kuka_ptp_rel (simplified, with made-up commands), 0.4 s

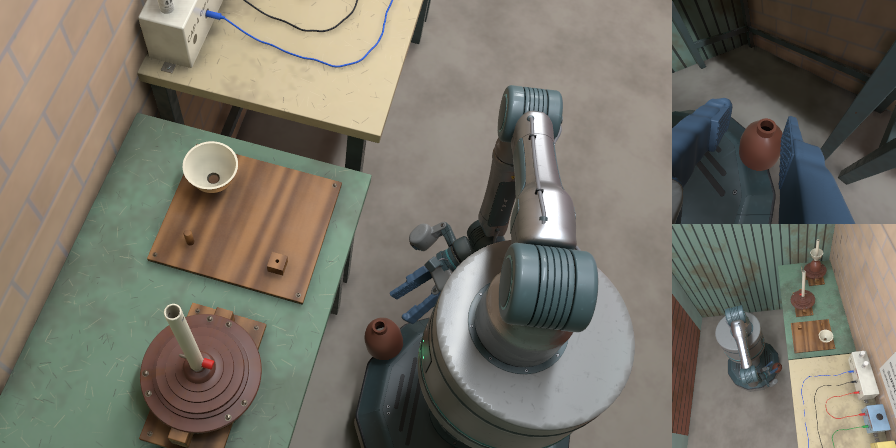R joints 83 101 98 73 49 -8, 231 -178 365, 66 51 -55, 48 -85 -21, 57. Torso joints 61. Camera 270 490 2063, 8 -43 -90, -97 -24 3

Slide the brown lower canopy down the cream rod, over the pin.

PTP_REL {A1 0.12, A2 -0.60, A3 0.79, A4 0.04, A5 -0.10, A6 -0.23}
SET_torso({t1 -20.6})
